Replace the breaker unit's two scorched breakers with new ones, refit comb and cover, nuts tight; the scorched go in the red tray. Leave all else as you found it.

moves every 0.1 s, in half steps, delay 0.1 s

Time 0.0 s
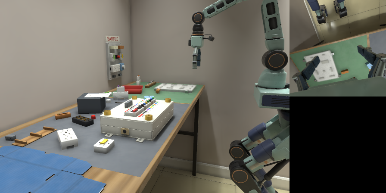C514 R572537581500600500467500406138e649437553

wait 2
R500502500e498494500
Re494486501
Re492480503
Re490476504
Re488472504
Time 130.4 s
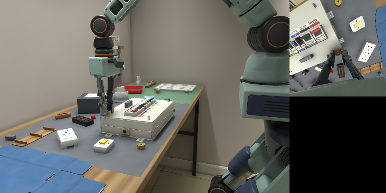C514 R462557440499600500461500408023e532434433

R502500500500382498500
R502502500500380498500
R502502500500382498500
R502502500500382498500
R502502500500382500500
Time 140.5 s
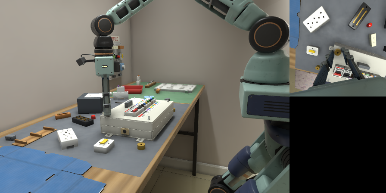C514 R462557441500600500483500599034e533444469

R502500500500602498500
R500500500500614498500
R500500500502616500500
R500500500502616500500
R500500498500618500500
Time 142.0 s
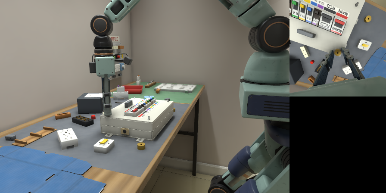C514 R462557440500600500516500401034e532434440

R500500500500616500500
R500500500502616500500
R500500500502616500500
R502500500500618500500
R502500500500616500500
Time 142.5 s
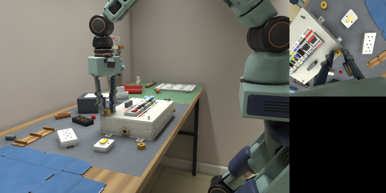C514 R462557439500600500419500441034e532434429

R500500500500616500500
R500500500500616500500
R500500500502618500500
R500500500502616500500
R500500498500618502500
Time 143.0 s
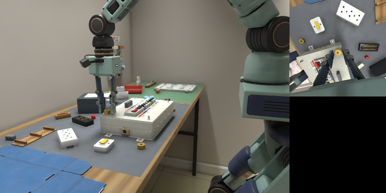C514 R463557439500600500411501546034e531436419

R500500500500604502500
R500498500500584500500
R500500500502554500478
R500500502502524500500
R500500500
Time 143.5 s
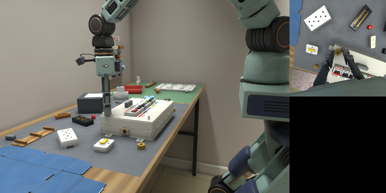C514 R463557439500600500476500597033e531439411

hold
hold
hold
R500500500500482500500
R500500500500452500500
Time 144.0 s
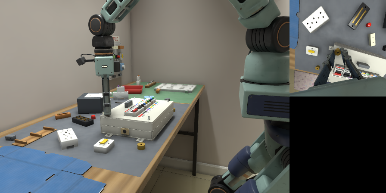C514 R463557439500600500479500598024e530439411

R500500500500422500500
R500500500498400498500
R500500500498386498500
R500500500500382498500
R500500500500382498500
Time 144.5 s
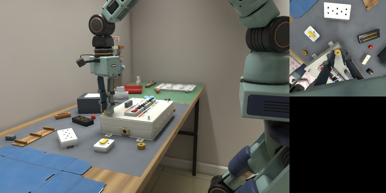C514 R463557439500600500418500557023e531436418

R500500500498384498500
R500500500498382498500
R502502500498384498500
R502502500500380498500
R502502500500382498500
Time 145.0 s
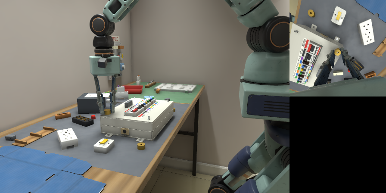C514 R462556440499600500408500461023e532434429

R502502500500384498500
R502502500500382498500
R502502500500382498500
R502502500500382498500
R502502500500382498500
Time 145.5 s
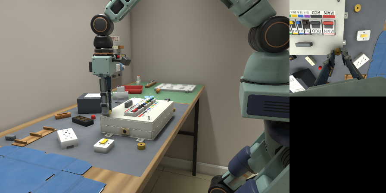C514 R462556440499600500504500400023e533434439

R502502500500382498500
R502502500500382500500
R502502500500382500500
R502502500500384500500
R502502502500384500500
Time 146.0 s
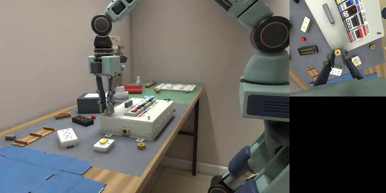C514 R462556440500600500592500460023e533435449

R500502502500382500500
R500502502498382500500
R500502500498384500500
R500502500498382500500
R500502500498384500500
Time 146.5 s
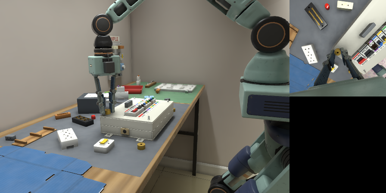C514 R462556440500600500577500564023e533439459

R500500500498382500500
R500500500498396500500
R500500500498414500500
R498500500498444502500
R498496500500476500500
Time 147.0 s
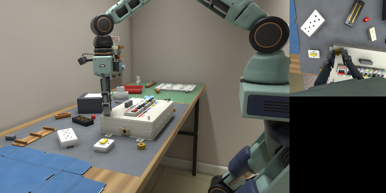C514 R462556440501600500495500600023e533444468

R500494500
R500492500
R500494500
hold
hold
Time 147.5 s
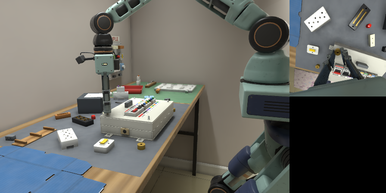C514 R462555441500600501477500597023e534444469

R500496500
R500490500500506500500
R497482496500520500500
R495478493500538500500
R492478487500564500500
